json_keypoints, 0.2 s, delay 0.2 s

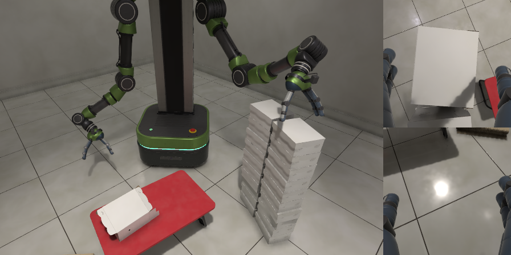R 390 -391 237, 73 27 -63, 39 -92 5, 126, tips 0 -75 146, 12 74 147, -12 74 147. L 650 547 672, 48 15 -87, 30 -95 0, 126, tips 0 75 146, 12 -74 147, -12 -75 146. Camera 1405 204 1093, -84 -5 -54, -6 100 0
{"right": {"points": [302.8, -423.6, 313.1, 361.0, -323.6, 233.5, 418.6, -457.6, 241.2], "thumb": [0.0, -74.8, 145.6], "index": [11.5, 73.6, 146.7], "middle": [-11.5, 73.6, 146.7]}, "left": {"points": [593.3, 529.5, 776.2, 672.5, 477.8, 672.3, 628.4, 617.1, 672.2], "thumb": [0.0, 74.9, 145.8], "index": [11.5, -73.8, 147.0], "middle": [-11.5, -74.6, 146.2]}}

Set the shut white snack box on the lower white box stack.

{"right": {"points": [302.7, -423.8, 312.8, 361.0, -323.7, 233.2, 418.6, -457.8, 241.0]}, "left": {"points": [575.9, 524.1, 819.6, 654.8, 472.3, 715.6, 610.8, 611.6, 715.3], "thumb": [0.0, 74.9, 145.9], "index": [11.5, -72.9, 147.2], "middle": [-11.5, -74.0, 146.4]}}
